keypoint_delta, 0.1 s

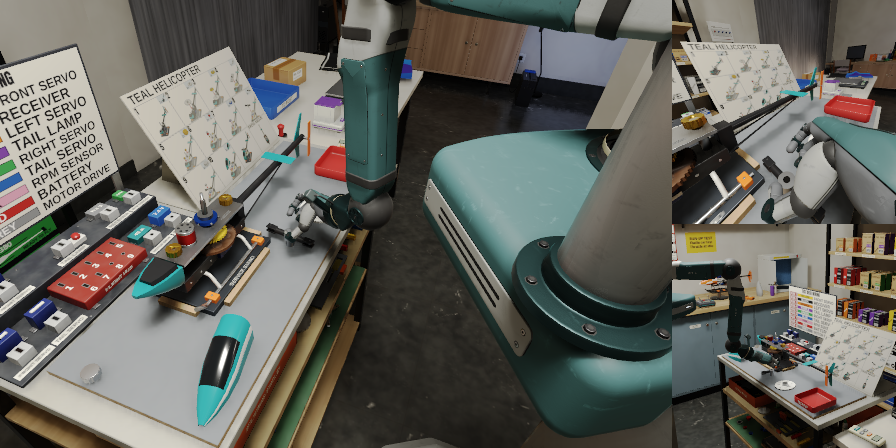R -81 538 658, -71 71 -1, -2 0 100, 31, tips 15 15 108, 16 78 108, 6 44 68. Base. Camera 604, 3 63 78, 100 -5 0

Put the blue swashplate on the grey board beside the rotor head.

R468449493521515493511514484t500500499i499500499m500499505 B500500500
